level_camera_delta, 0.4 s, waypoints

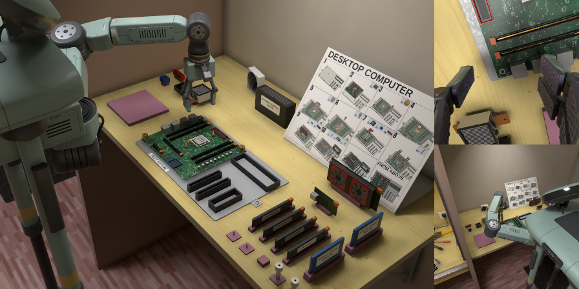R -52 821 1327, 0 100 -1, -94 -1 -34, 72. Base. Camera 1761, 0 60 80, 100 0 0

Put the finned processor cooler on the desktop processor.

R499489557501420500500 B500500500
